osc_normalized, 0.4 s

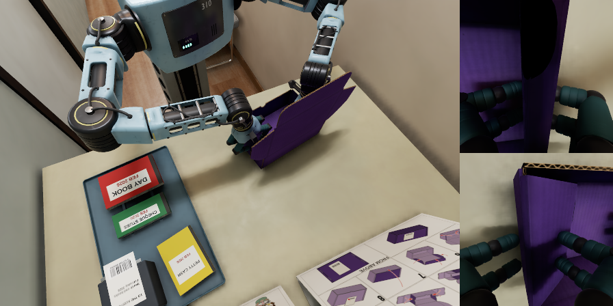R 428 -34 50, 2 27 -96, 7 96 27, 41, tips 19 -26 110, 19 32 115, -19 31 115, -19 -26 111. L 445 209 -1, 1 14 -99, 5 99 14, 5, tips 19 1 107, 19 -20 108, -19 -21 108, -19 1 105. Base. Camera 716 -313 706, -40 26 -88, 60 80 -3

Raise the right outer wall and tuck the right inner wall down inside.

[-0.004, -0.046, -0.134, -0.310, 0.024, 0.002, 0.38, 0.000, 0.037, 0.002, 0.000, 0.000, 0.000, 0.000, 0.000, 0.000, 0.000, 0.021, -0.002, 0.000, 0.002, -0.001, 0.000, 0.000, 0.000, 1.00, 0.000, 0.000, 0.000, 0.000, 0.000, 0.000, 0.000, 0.000, 0.000, 0.000, 0.000, 0.000, 0.000, 0.000, 0.000]
